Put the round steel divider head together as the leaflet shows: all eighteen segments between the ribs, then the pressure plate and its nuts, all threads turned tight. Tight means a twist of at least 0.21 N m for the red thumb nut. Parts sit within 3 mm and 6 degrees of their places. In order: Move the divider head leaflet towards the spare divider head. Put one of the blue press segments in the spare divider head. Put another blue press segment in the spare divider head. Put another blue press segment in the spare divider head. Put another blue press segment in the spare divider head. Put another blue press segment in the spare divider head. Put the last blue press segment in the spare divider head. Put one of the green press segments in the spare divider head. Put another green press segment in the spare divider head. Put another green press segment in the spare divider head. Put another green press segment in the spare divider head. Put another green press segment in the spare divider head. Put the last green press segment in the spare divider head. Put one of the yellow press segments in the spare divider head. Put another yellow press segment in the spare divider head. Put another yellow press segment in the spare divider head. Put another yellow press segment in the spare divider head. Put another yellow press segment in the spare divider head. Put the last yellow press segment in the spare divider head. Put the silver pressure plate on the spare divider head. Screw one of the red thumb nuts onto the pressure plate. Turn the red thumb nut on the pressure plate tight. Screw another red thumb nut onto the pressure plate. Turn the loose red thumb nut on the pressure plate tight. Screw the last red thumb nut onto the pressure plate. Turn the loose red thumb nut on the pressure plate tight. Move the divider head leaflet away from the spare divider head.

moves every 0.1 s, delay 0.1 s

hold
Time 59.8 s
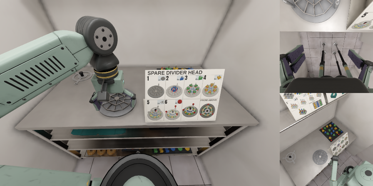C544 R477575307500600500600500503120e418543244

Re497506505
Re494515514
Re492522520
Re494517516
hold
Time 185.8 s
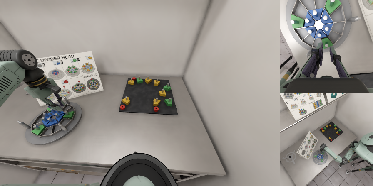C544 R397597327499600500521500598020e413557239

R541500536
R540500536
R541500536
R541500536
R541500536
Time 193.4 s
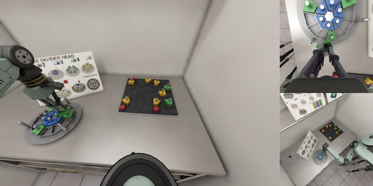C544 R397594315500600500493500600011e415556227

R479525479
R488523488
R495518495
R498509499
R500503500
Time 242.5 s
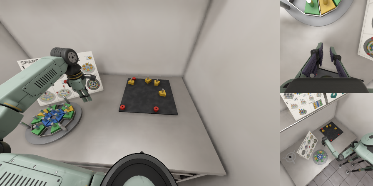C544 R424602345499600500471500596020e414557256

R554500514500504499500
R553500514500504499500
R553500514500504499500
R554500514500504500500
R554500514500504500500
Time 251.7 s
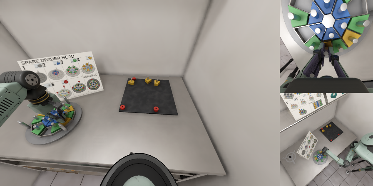C544 R395612315500600500524500597010e414562228

R500502501500500500510
R500501501
hold
hold
hold
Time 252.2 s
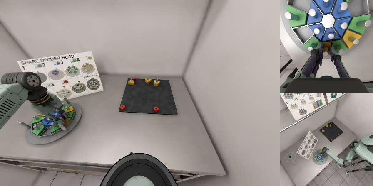C544 R395613315500600500524500597021e413563228

hold
R500491500
R500480500
R501465500
R504459504
R517471518500501500500
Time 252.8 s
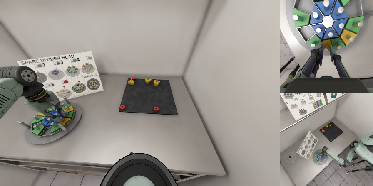C544 R395603315500600500524500597021e415556229

R531489533500502500500
R538500541500502500500
R539501543500503500500
R538501541500503500500
R538500541500503500500
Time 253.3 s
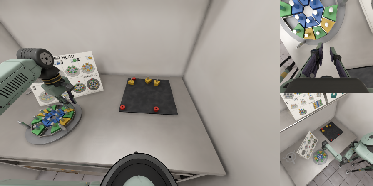C544 R410598331500600500527500596021e414554243

R539500542501504500500
R538500541501504500500
R538500541500504499500
R539500542500504499500
R539500542501504500500
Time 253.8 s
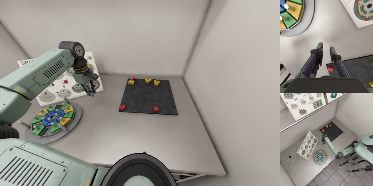C544 R430598353500600499533501594021e417552266

R539500541501504500500
R537500540501504500500
R539500542501504500500
R538501541501504500500
R538501541501504500500
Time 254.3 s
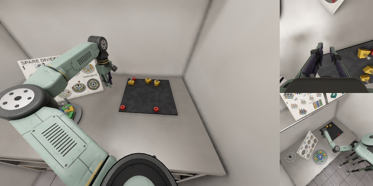C544 R450598376500600500540500592021e428552290

R538502541501503500500
R537503541501503501500
R537504541501503501500
R538506541501503500500
R533510536501502500500
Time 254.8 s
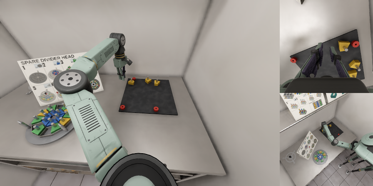C544 R472599400500600499546501589021e452555316

R526512529501502500500
R516513519
R508512511
R502507504
R500502501
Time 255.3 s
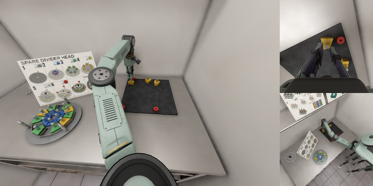C544 R482604411500600500548500588021e464558324

R499500500
hold
R500502500
R500508500
R499515501
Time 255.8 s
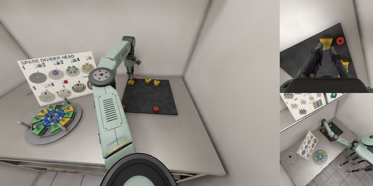C544 R482606411500600500548500588021e463559324

R499519501
R500517501
R500512500
R500508500
hold
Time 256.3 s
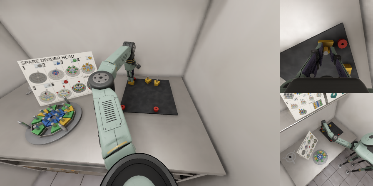C544 R482614411500600500548500588021e462563324

hold
R499500500500500500486
hold
R500500500
hold
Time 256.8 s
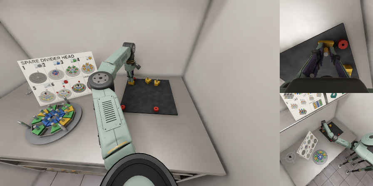C544 R482614411500600500548500588014e461563324

hold
hold
hold
hold
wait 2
R499491499
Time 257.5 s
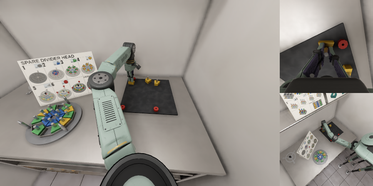C544 R482614411500600500548500588011e461563324

R497481497
R490469492500498500500
R481464485500496500500
R472466477500495500500
R465472470499493500500
